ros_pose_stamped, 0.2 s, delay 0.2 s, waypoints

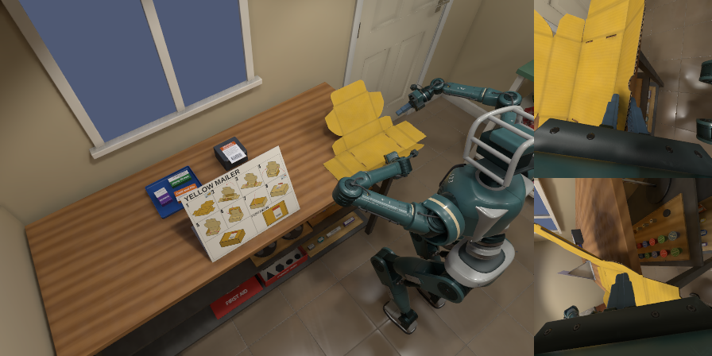R 577 -217 923, 22 83 -51, -1 -52 -85, 0. L 385 38 889, 51 -42 -75, -80 8 -59, 15. Base. Camera -163 1001 2095, 53 -31 -79, -56 -83 -5
right_pose: {position: {x: 0.5774, y: -0.2171, z: 0.9234}, orientation: {x: -0.868, y: 0.061, z: -0.093, w: 0.484}}
right_gripper: {position: 0.0000}
left_pose: {position: {x: 0.3851, y: 0.0377, z: 0.8887}, orientation: {x: -0.582, y: 0.732, z: -0.347, w: 0.072}}
left_gripper: {position: 0.0153}
base: {forward: 0.0000, left: 0.0000, turn_left: 0.000}

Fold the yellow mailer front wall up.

right_pose: {position: {x: 0.6084, y: -0.2183, z: 0.9235}, orientation: {x: -0.868, y: 0.060, z: -0.091, w: 0.484}}
left_pose: {position: {x: 0.4196, y: 0.0364, z: 0.8936}, orientation: {x: -0.657, y: 0.709, z: -0.247, w: -0.067}}
left_gripper: {position: 0.0058}
base: {forward: -0.0001, left: 0.0001, turn_left: 0.000}
